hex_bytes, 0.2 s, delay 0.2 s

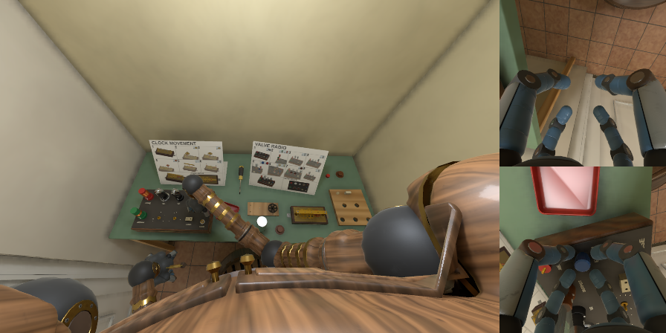R -244 886 312, -6 100 2, -88 -4 -47, 41, tips 0 -31 179, 30 0 178, 0 30 179, -30 0 179. L -416 957 36, -18 98 12, 78 22 -59, 59, tips 0 40 179, 39 0 179, 0 -39 179, -39 0 179. Base. Camera 991, 0 84 54, 100 0 0

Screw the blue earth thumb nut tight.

800800800800800800D7180080880E800800800800800800813800802800800800800800800B19800800800800800800800800800800800800800800800
